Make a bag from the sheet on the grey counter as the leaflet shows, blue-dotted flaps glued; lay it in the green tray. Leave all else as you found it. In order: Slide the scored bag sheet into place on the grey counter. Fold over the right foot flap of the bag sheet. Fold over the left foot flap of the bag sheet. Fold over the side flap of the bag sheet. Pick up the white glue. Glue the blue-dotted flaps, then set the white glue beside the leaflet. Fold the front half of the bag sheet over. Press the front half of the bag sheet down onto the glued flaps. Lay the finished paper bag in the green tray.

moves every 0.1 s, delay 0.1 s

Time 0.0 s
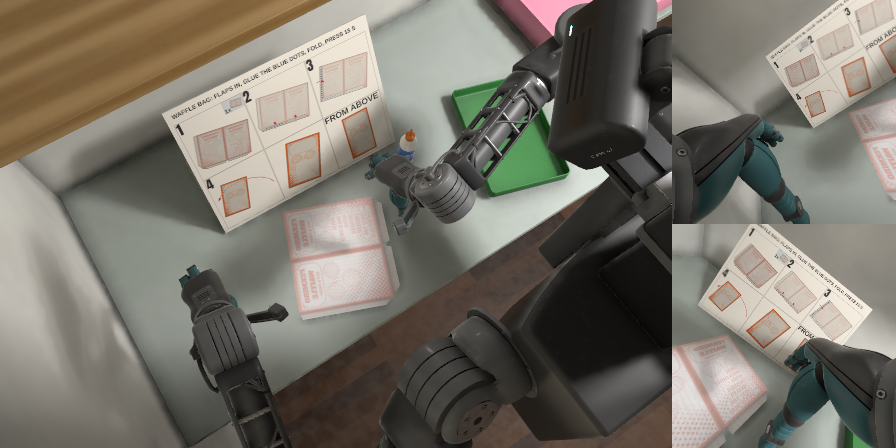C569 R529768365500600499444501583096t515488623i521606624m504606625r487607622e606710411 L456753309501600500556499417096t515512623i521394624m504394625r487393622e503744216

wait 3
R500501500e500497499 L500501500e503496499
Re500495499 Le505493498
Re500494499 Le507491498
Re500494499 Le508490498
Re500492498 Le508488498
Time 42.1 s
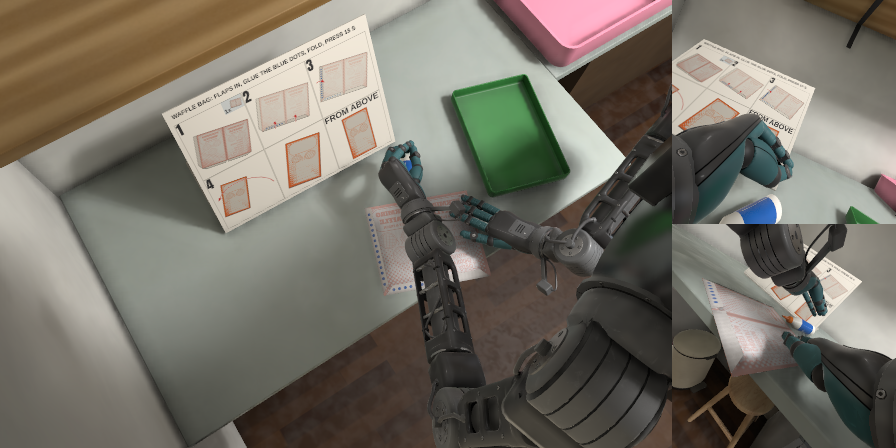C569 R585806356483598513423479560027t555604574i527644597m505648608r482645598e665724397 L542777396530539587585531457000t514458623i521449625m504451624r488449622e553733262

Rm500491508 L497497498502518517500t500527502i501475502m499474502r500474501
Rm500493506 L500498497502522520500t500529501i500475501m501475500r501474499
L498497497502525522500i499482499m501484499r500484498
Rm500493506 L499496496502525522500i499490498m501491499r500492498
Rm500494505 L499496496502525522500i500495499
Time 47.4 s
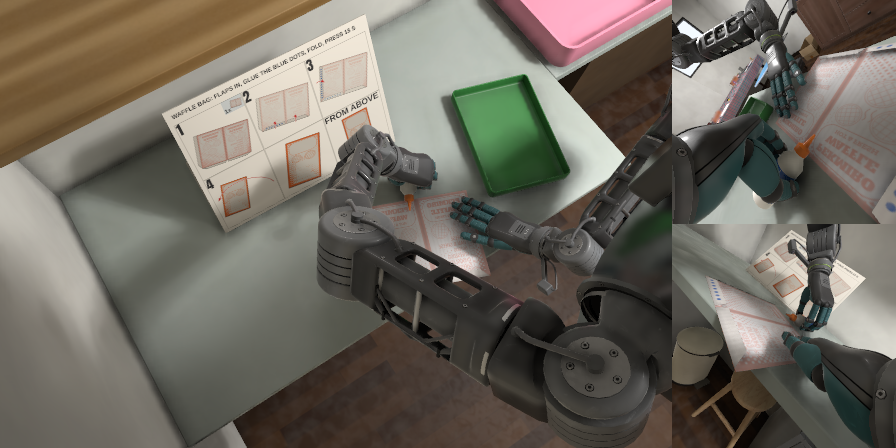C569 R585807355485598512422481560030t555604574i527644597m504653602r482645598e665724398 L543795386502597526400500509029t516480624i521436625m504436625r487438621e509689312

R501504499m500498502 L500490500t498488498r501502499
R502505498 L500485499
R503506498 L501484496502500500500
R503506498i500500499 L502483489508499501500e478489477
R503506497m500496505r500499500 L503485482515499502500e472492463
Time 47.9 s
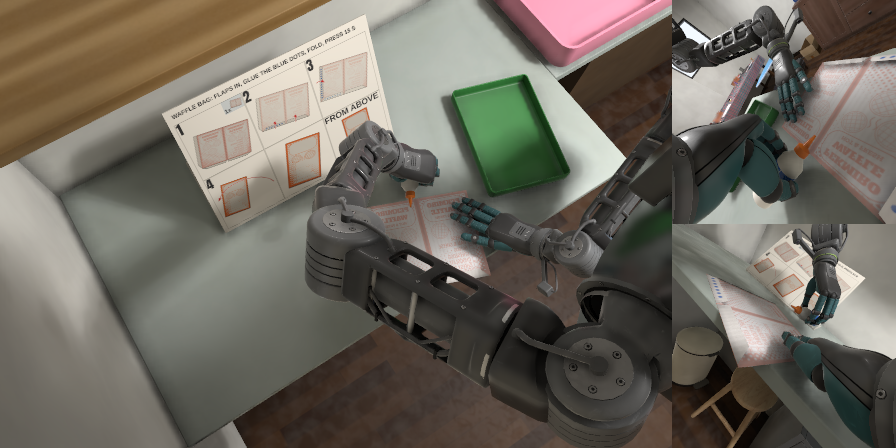C569 R586808355484598513423480560032t555604574i527645595m505656599r482646596e665724397 L543788384501595530400499508029t515480624i521436625m504436625r488437621e504684308

Ri499499501r500499501 L504485477519498502500e472494457
Rm500494507 L505486476520498502500
R502503499m500493508r500498503 L505486475520498503500
Ri500497504m500493509r500497503 L505488475520498503500
Rm501492509 L505489476520498502500
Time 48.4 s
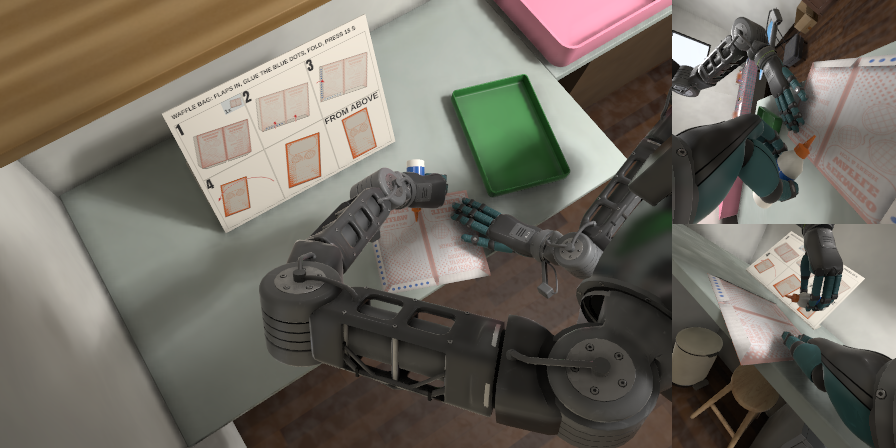C569 R586808355484598513423479560032t555604574i526645595m504657598r482646596e665724396 L545780373494579560400491503029t515480624i521436625m504436625r488437621e492681286

Ri500496504m501491510r500497503 L505491475520498502500
Ri500496504m501491510r500497503 L506492474519498502500
Rm501491510r500497503 L506494471518498502500
Ri500497504m501491510r501497504 L507498466515499502500
Ri500496504m501490510r501497504 L506502462512499502500
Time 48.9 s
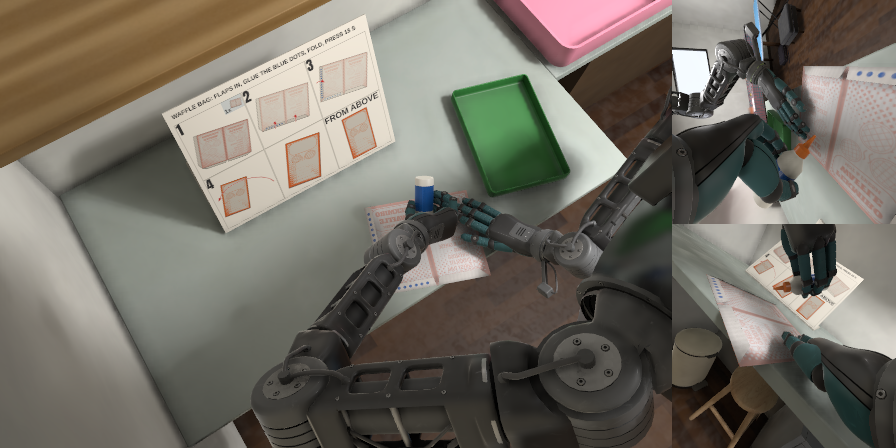C569 R585808355483598513423479560031t555604574i527644596m504655600r482645597e665724396 L548775362490558581401488496029t515480624i521436625m504436625r488437621e494689262

Ri500497504m501490511 L507504461510499501500
L507507461509499501500e535518442
Rm500490511r500498502 L506512469507499501500e531514459
L504515482e526514475
Rm501489511 L503512492502500500500e517510488
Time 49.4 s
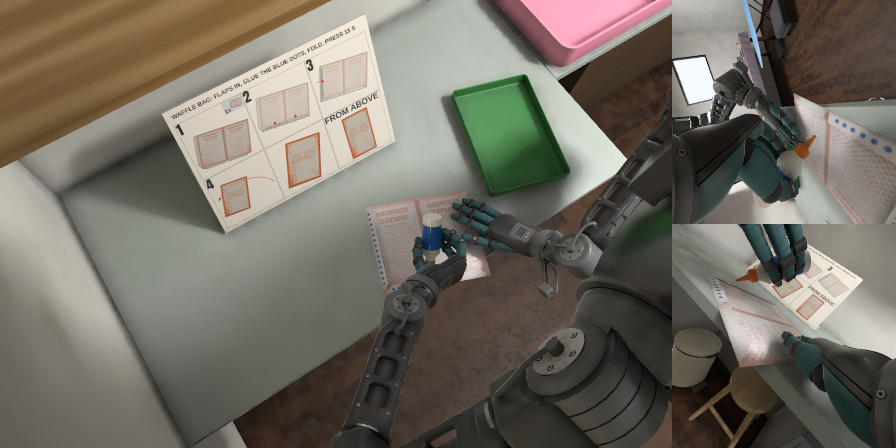C569 R585808355483598513423478560030t555604574i527643597m504655601r482644598e665724396 L551779344487545588401486493029t515480624i521436625m504436625r488437621e512702230

hold
Ri500498502 L500500499
hold
Ri500498502m501489511
hold
Rr500499502 L501504499
Rm500488512 L502511499
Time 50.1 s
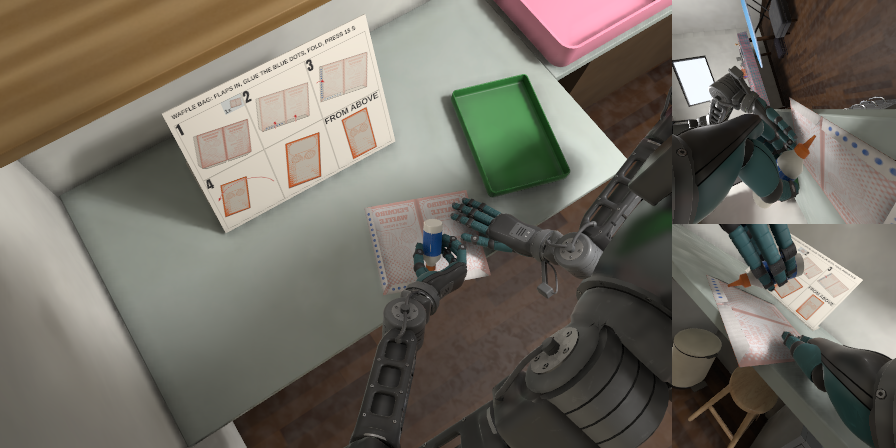C569 R585808355483598514423478560030t555604574i527643597m504654601r482644598e665724396 L551781344487544589401486493029t515480624i521436625m504436625r488437621e514703229

L502515498
Rr501497503 L502513499
L498508498
Rm501487512 L493504498
Rr500499500 L486501497
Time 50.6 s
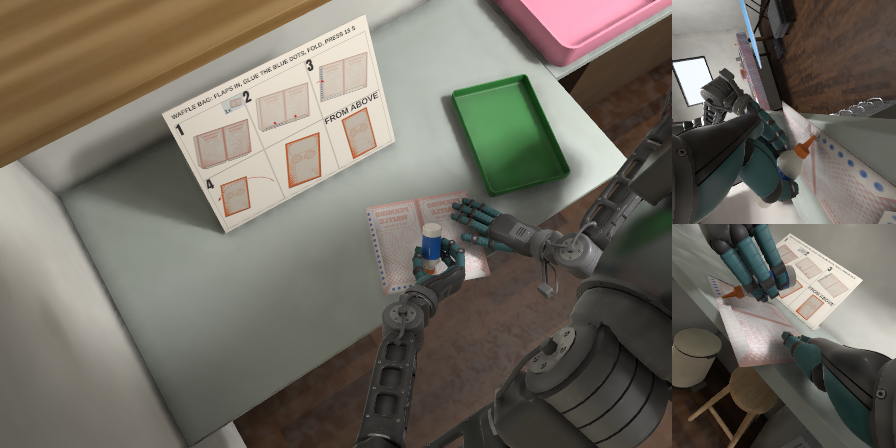C569 R585808355483598514423478560030t555604574i527643597m504654601r483644598e665724396 L551786343487544589401486493029t515480624i521436625m504435625r488437621e517706229

L480500496
L478500495
Rm501487513r500498502 L477500495500500501500
L478500495
Rr500498503 L478500495
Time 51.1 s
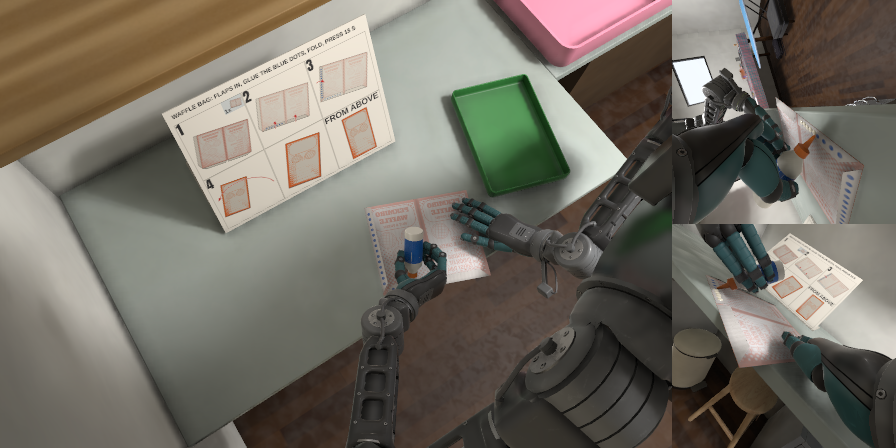C569 R585808355483598514423478560030t555604574i527643597m504654601r482644598e665724396 L541786341487544589401485493029t515480624i521436625m504436625r488437621e516704228

Ri500499501 L480500495
L483499496
Rr500500501 L488497497
L494492499
Rr501500500 L496491503
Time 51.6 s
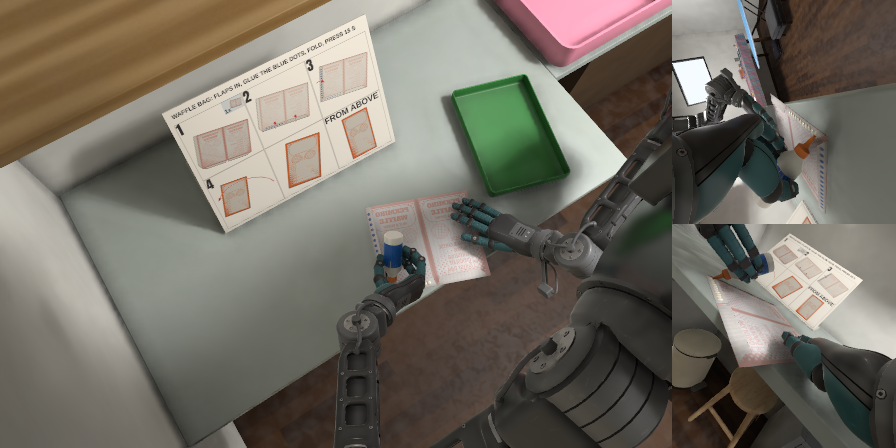C569 R585808355483598514423478560030t555604574i527643597m504654601r482645598e665724396 L532786339487544589401485493029t515480624i521436625m504436625r488437621e515702227

Rm501486514r500500499 L494495508
Rr500499501 L494499508
Rr500500499 L497500505
Rm500486513
hold
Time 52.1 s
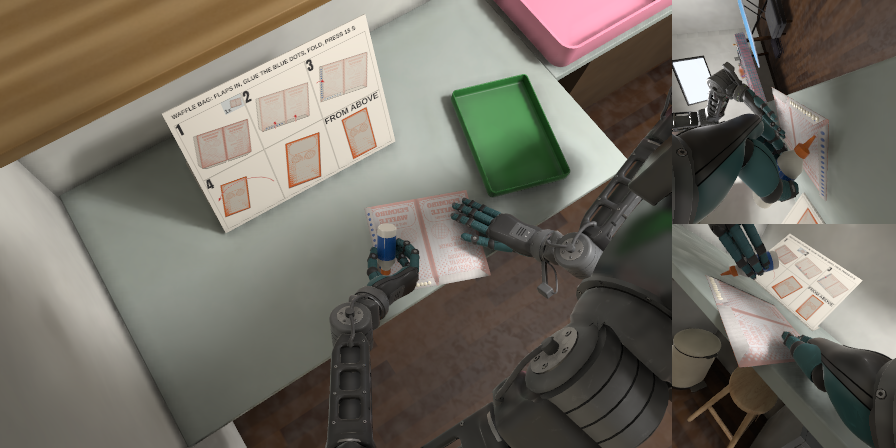C569 R585808355483598514423478560030t555604574i527643597m505654602r483644599e665724396 L530784342487544589401485493029t515480624i521436625m504436625r488437621e513702228

Rr500501498
hold
Rr500501497
L501500498
Rr499501497
Rr499502496
Rm501486513r499503495
Ri500500501r500503494
Rr500504493 L501502499
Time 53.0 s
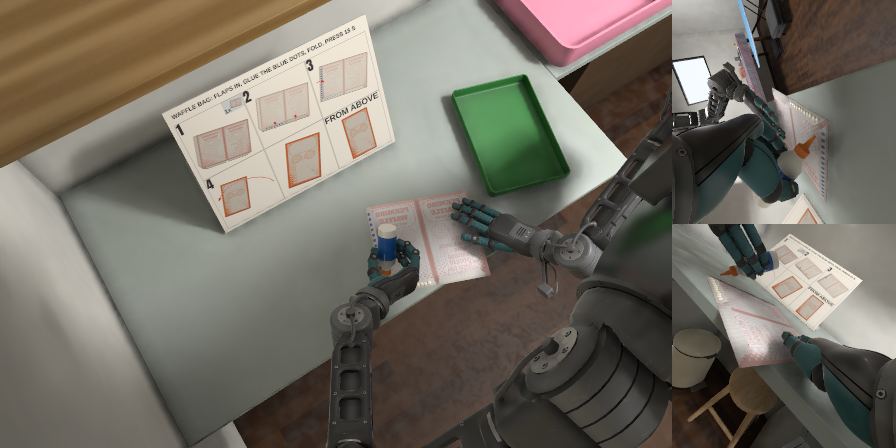C569 R585808355483598514423478560030t555604574i527643597m504654602r482644598e665724396 L530784342487544589401485493029t515480624i521436625m504436625r488437621e513702228

Rm501485514r500504493 L500506500
Ri500500499 L500510502
Ri500499500r500502498 L499508506
Rr500501499 L498504510
Ri500500499 L498500515
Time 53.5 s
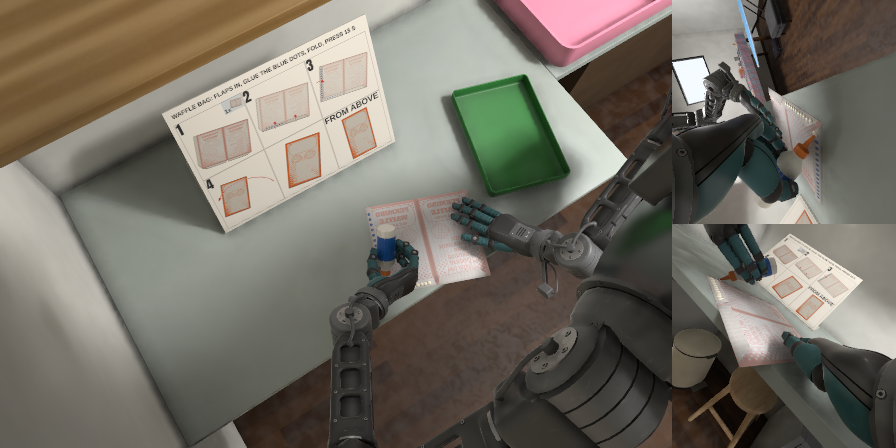C569 R585808355483598514423478560030t555604574i527643598m504654601r482647595e665724396 L529787344487544589401485493029t515480624i521436625m504436625r488437621e514704231

Rr500499501 L497500518
Ri500501498m501485514 L497499520
Rr500499501 L497500520
Ri500501498r500498502 L498500517
Ri501501497 L498500513
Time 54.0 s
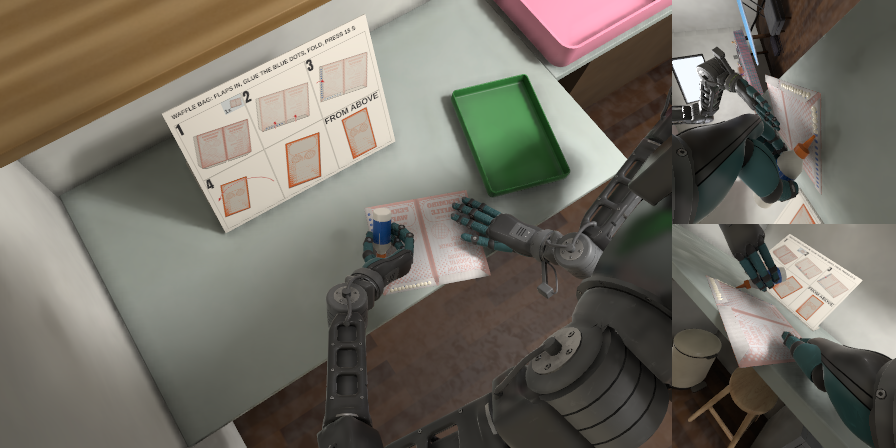C569 R585808355483598514423478560030t555604574i527643598m504654602r482646596e665724396 L528787354487544589401485493029t515480624i521436625m504436625r488437621e513707239

Ri500501497 L499500506t498488498i499505499r500504498
Ri501502496m501484514
Ri501502495
Ri501503494m501484515
Ri500503495 L500500500r501502499
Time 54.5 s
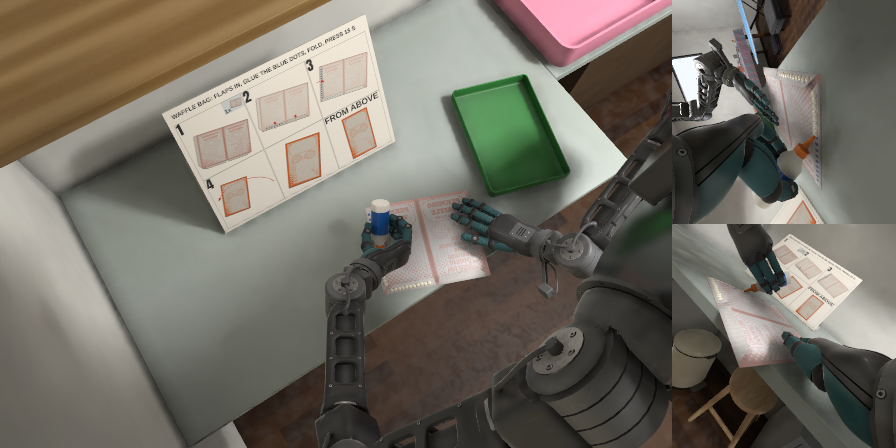C569 R585808355483598514423478560030t555604574i527644596m504654601r482645597e665724396 L527787356487544589401485493029t514480624i521436625m504436625r487437621e512708240

Ri499499501 L500501506
Ri499498504 L499501512
L498500519
Ri500499502 L496500522
L496500524
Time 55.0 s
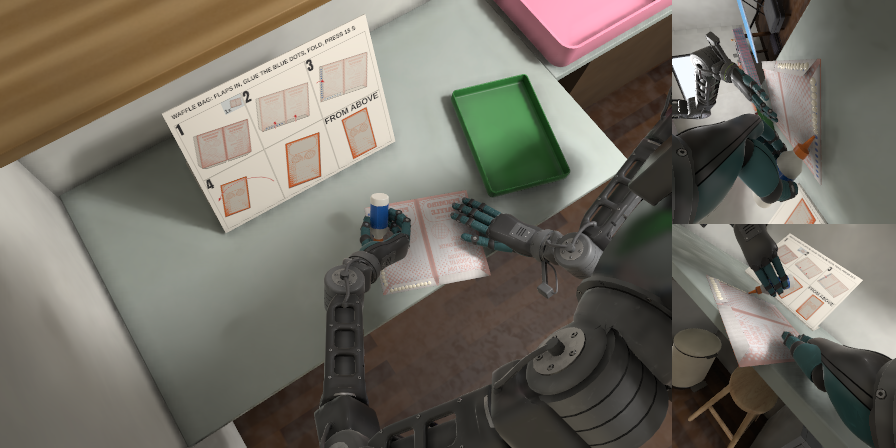C569 R585808355483598514423478560030t555604574i527644596m504654601r482645597e665724396 L526787362487544589401485493029t514480624i520436625m504435625r488437621e512710246

Rm501483516 L497500523
L497500523
L496500524
L496501523
L496500523
